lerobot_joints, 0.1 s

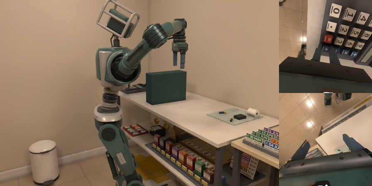R joints 148 54 -116 115 -52 98 -125, 342 -236 397, 0 0 -100, 0 100 0, 110. L joints 67 97 -111 50 124 -60 -128, 167 770 45, 1 0 -100, 95 32 1, 25. Torso joints 467. Base. Camera -70 -1445 562, 15 96 -24, 99 -16 -2
{"right_j1.pos": 147.7, "right_j2.pos": 54.5, "right_j3.pos": -116.5, "right_j4.pos": 115.0, "right_j5.pos": -52.4, "right_j6.pos": 97.8, "right_j7.pos": -124.7, "right_grip.pos": 100, "left_j1.pos": 67.5, "left_j2.pos": 96.7, "left_j3.pos": -110.8, "left_j4.pos": 49.9, "left_j5.pos": 123.6, "left_j6.pos": -60.2, "left_j7.pos": -127.8, "left_grip.pos": 22, "t1.pos": 467.0, "forward.pos": 0.0, "left.pos": 0.0, "turn_left.pos": 0.0}

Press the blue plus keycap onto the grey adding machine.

{"right_j1.pos": 147.7, "right_j2.pos": 54.5, "right_j3.pos": -116.5, "right_j4.pos": 115.0, "right_j5.pos": -52.4, "right_j6.pos": 97.7, "right_j7.pos": -124.7, "right_grip.pos": 100, "left_j1.pos": 67.4, "left_j2.pos": 96.6, "left_j3.pos": -110.7, "left_j4.pos": 49.9, "left_j5.pos": 123.4, "left_j6.pos": -60.2, "left_j7.pos": -127.6, "left_grip.pos": 33, "t1.pos": 467.6, "forward.pos": 0.0, "left.pos": -0.1, "turn_left.pos": 0.0}
